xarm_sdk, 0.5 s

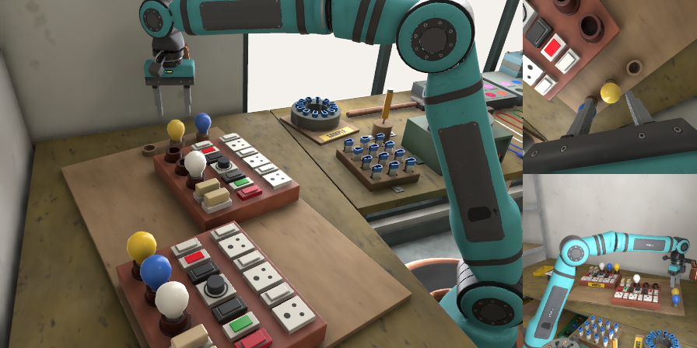R 703 -482 116, 0 0 -100, 99 -17 0, 55. Base. Camera 747 477 568, -23 -80 -56, -97 26 3
arm.set_servo_cartesian([703.0, -482.4, 116.4, -179.8, -0.3, 80.1])
arm.set_gripper_position(428)
base.move(0.0, 0.0, 0.0)

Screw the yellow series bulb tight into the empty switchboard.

arm.set_servo_cartesian([703.3, -488.2, 102.6, -180.0, 0.0, 81.9])
base.move(-0.1, -0.2, 0.0)
